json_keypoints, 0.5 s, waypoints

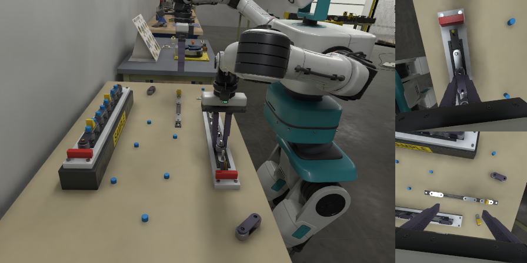R 449 -268 187, 0 0 -100, 0 -100 0, 128. L 321 101 34, 0 0 -100, 100 0 0, 22. Base. Camera 454 874 479, -7 -88 -46, -100 5 5
{"right": {"points": [449.3, -268.4, 306.6, 449.4, -194.3, 186.6, 449.4, -342.3, 186.5]}, "left": {"points": [321.9, 101.2, 154.0, 342.4, 101.1, 33.9, 300.6, 101.1, 34.1]}, "base": [0.0, 0.0, 0.000]}

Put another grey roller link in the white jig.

{"left": {"points": [322.1, 101.1, 153.0, 349.9, 101.1, 32.9, 293.1, 101.0, 33.1]}}
